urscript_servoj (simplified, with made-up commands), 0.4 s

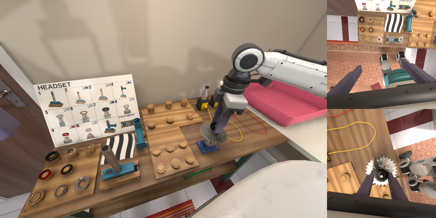R joints 113 87 -98 127 100 -102 168, 315 -372 139, -1 -1 -100, -80 60 0, 42. L joints 152 37 -104 101 -37 105 -114, 303 153 385, 0 0 -100, 0 -100 0, 128. Torso joints 311. Base. Camera 145 -39 478, 68 -35 -64, -46 -89 0
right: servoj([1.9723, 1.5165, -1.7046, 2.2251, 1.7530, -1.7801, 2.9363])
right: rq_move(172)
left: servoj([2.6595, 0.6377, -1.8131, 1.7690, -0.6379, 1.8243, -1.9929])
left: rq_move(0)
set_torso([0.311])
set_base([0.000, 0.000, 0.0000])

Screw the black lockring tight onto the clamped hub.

right: servoj([1.9718, 1.5202, -1.7021, 2.2305, 1.7488, -1.7706, 2.9460])
right: rq_move(150)
